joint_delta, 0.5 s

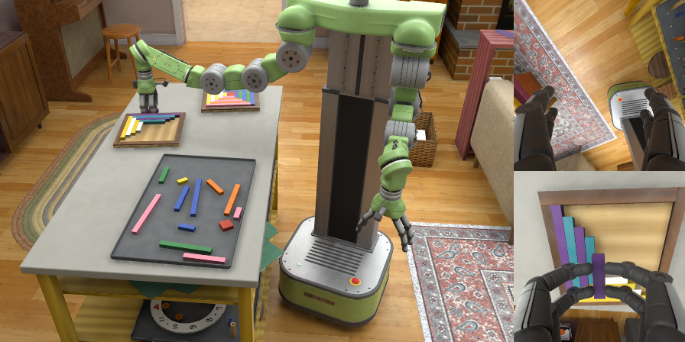R joints 81 54 13 45 123 144 16, 175 -794 885, 0 0 -100, 90 44 0, 12, tips 18 -15 130, 18 13 130, -18 14 130, -18 -14 131. L joints 9 -25 91 46 58 -146 129, 473 255 833, 0 1 -100, -19 -98 -1, 126, tips 18 74 147, 18 -74 147, -18 -74 147, -18 74 147. Torso joints 607. Base. Camera 1644 415 1848, -74 -36 -57, -43 90 -2

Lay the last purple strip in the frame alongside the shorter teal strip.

R522507433502619425552488t500504498i500493497m500492496r500509496 B500500500
